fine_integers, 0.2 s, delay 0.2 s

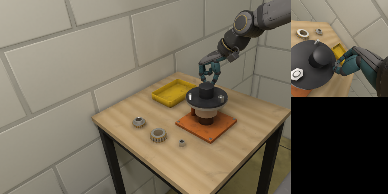R 474 -8 129, -1 0 -100, 98 17 -1, 5, tips 13 27 104, 13 51 105, 6 37 58. Base. Camera 67 561 504, 69 -52 -51, -65 -75 -12
47359,-758,12941,-20136,-24008,108,452,1300,2683,10410,1300,5119,10538,552,3670,5786,0,0,0

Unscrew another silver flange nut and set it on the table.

47476,-778,13466,-18475,-25377,24,0,1411,4126,9907,1592,3457,9877,554,3673,5468,-6,5,0
